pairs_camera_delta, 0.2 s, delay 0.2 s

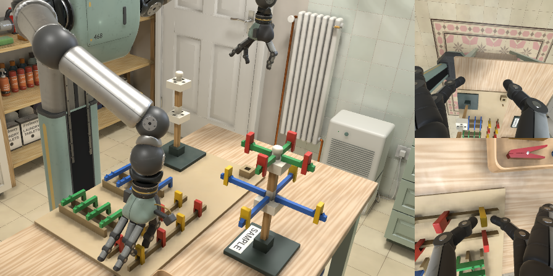R -162 259 1070, -13 92 37, -56 24 -79, 23, tips 0 -21 145, 23 100 132, 0 20 147, -23 102 130. L 187 -280 1648, -7 88 46, 82 32 -48, 71, tips 0 46 145, 23 -103 129, 0 -43 147, -23 -102 129. Base. Camera 795, 6 -89 -46

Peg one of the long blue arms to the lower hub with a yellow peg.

R: position x=+0 y=+0 z=+0 grip=-9 thumb thumb_x=+0 thumb_y=+5 thumb_z=+0 index index_x=+0 index_y=+4 index_z=-3 middle middle_x=+0 middle_y=-5 middle_z=+0 ring ring_x=+0 ring_y=+1 ring_z=-1 | L: position x=+0 y=+0 z=+0 grip=+1 thumb thumb_x=+0 thumb_y=+0 thumb_z=-1 index index_x=+0 index_y=+0 index_z=+0 middle middle_x=+0 middle_y=+0 middle_z=+0 ring ring_x=+0 ring_y=+0 ring_z=+0 | base forward=+0 left=+0 turn_left=+0.0
